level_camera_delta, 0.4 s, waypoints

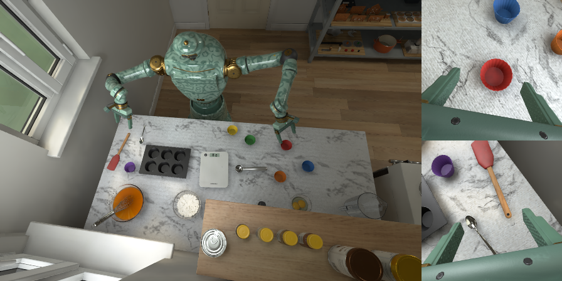R -616 1042 573, -23 86 -45, -88 1 47, 91. L 353 1104 482, 34 81 -48, -81 -1 -59, 94. Base. Camera 2055, -8 92 39, 100 8 0

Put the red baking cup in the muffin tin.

R500501500501501501500 L503549470500503500500 B500500500
